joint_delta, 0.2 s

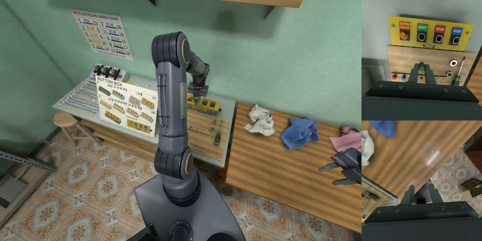R joints -6 37 18 79 -30 75 35, 524 -117 1036, 0 0 -100, -8 -100 0, 39. L joints 40 25 0 92 -19 52 10, 384 510 922, -1 -1 -100, 64 -77 0, 16. Torso joints 530. Base. Head 60 55. Camera 9 64 1532, 29 49 -82, 86 -50 0

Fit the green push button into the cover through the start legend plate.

R500499500501500500500500 L506579502362511551474494 B500500500
